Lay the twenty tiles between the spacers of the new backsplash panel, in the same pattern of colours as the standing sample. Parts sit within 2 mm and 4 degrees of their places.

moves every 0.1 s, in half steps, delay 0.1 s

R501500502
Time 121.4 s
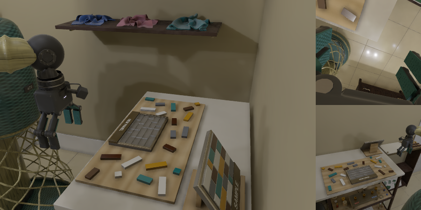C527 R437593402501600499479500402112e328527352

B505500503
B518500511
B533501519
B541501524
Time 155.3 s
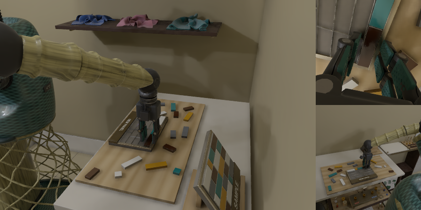C527 R494634462500600500596500471036e421528380

R481478469500490500500e467504468
R468490443500482500500e449510449
R457496421500476500500e431518435
R451500412500474500500e423524432
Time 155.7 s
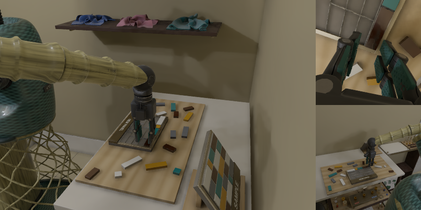C527 R489630453500600500598500481036e413528374

R451500410500472502500e416528432
R451500412500472502500e416530438
R451500414498474500500e412534439
R454498416498476500500
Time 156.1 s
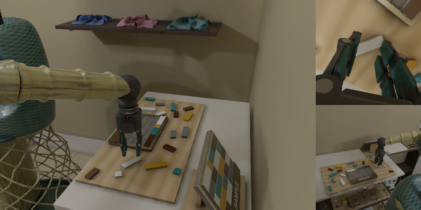C527 R478630433500600501600500501036e394534359

R457500423498476500500
R470512443498482500500
R481522465498490502500
R491516486498494502500
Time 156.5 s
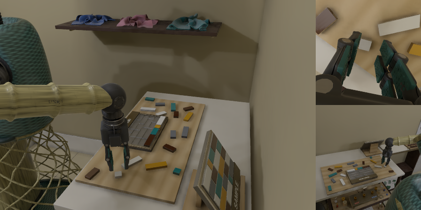C527 R469632419500600500599499516036e377541349

hold
R500498500500500500500
hold
R500502502
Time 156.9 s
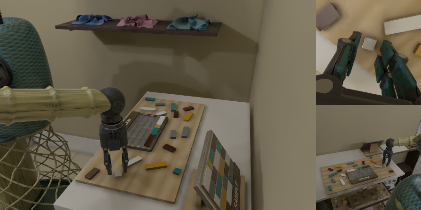C527 R469633417500600500598500518036e376543348

R500518502
R502532500e508514498
R502530500
R500518500
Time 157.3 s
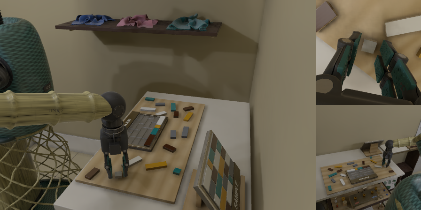C527 R469638417499600500598501518036e377544348

hold
R498500502
R500500502500500500482
hold
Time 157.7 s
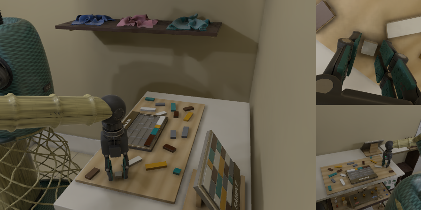C527 R469639417500600500598500518035e378545348

hold
hold
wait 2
R500476500
R501454504
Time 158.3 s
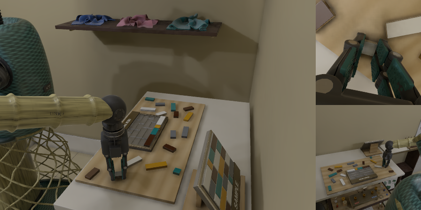C527 R469639417500600500598500518022e378545348

R504454522500504500500
R509466543498508500500
R519482574498510500500e557470531
R527492599500514500500
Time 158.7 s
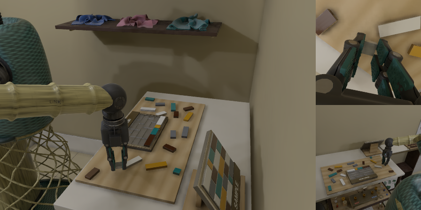C527 R470631421500600500599500515022e379540350

R529500610500516500500
R529500612502516500500e591460565
R529500612502516500500e587470564
R529500608502518500500e584470570
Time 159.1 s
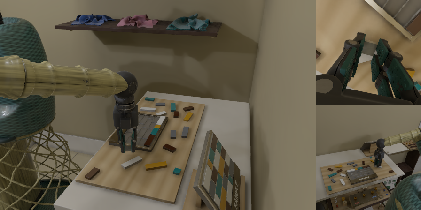C527 R476630444499600499600501504022e399531362

R529500610502518498500e583474577
R530498612500516498500e580478579
R528498613500516500500e579482584
R529500610502516500500e573482587
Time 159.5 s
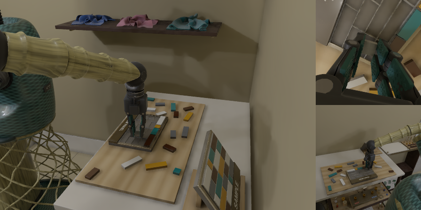C527 R483630468500600499600500491022e418525379

R531500610502516500500e567484588
R529500608502516500500e563490589
R528498605500516498500e557492586
R526500595500516498500e550496582
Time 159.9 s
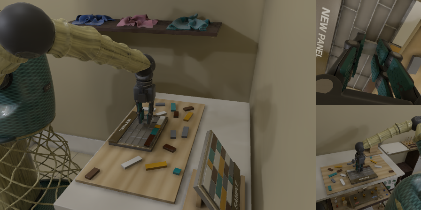C527 R490630492499600500598501479022e434522399

R519510574502512500500
R512518547502506500500
R506514519
hold
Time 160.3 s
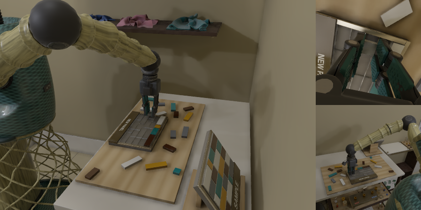C527 R494632508499600500596501471022e443522413

hold
hold
hold
R500508502500502500500
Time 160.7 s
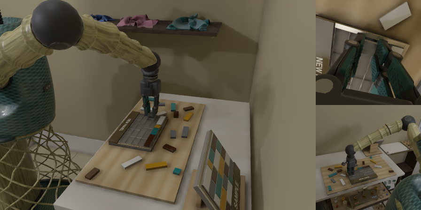C527 R494633508500600500596500471022e443522414

R500514502
R500516500
R500512500
hold
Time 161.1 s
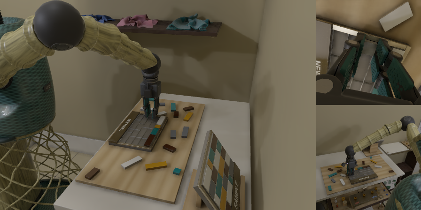C527 R495635509500600500595500470022e444523414

R500502500500500500513
hold
hold
hold
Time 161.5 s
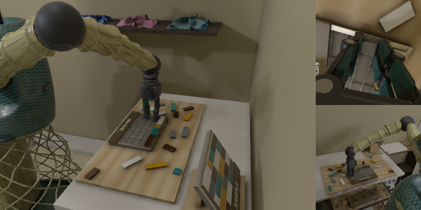C527 R495636508500600500595500470036e444523414

hold
hold
R498484502e497500495
R501470504
R511470512500496500500
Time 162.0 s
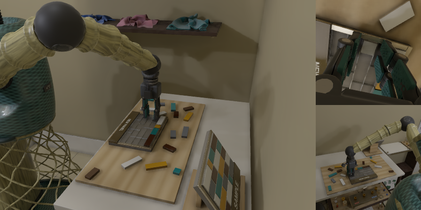C527 R495635509500600500595500470036e444523414

R524478528500492500500
R543490550500488500500
R557496570500484500500e538522564
R563500577500482500500e541530571
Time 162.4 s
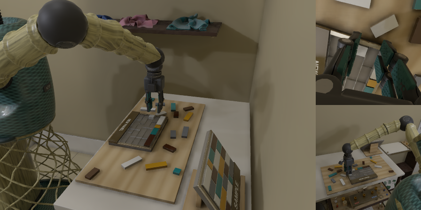C527 R500630514500600500597500475035e446523419

R565500576500482498500e540532575
R562500571500482498500e535530572
R555502568502484498500e530530567
R541512551502488498500
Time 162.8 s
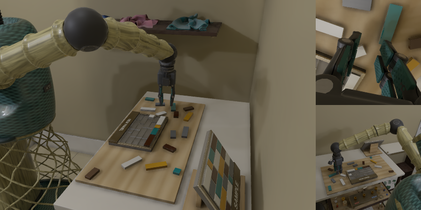C527 R514630530499600500599501489035e455530435

R527522531500492498500
R513514514500496498500
hold
R498500500
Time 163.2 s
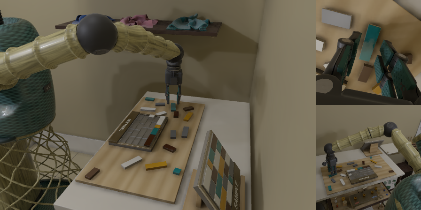C527 R521633538499600499600500495035e459534444

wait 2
R500500500
R500500500
hold
R500502500
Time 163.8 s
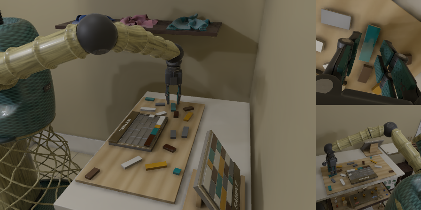C527 R521633538500600500600500495035e459534444

hold
hold
hold
R500516498
R502532498
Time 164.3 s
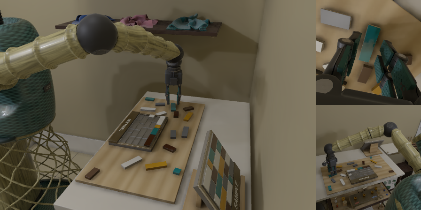C527 R521633538500600500600500495035e459534444

R500530500
R500518500e505516497
Re503510495
R500502500
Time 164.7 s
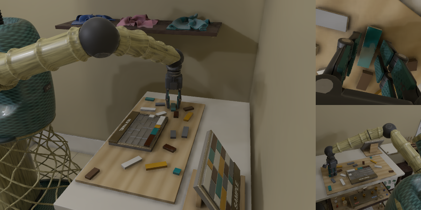C527 R521639538500600500600500495035e460538444

hold
R500500502500500500482
hold
hold
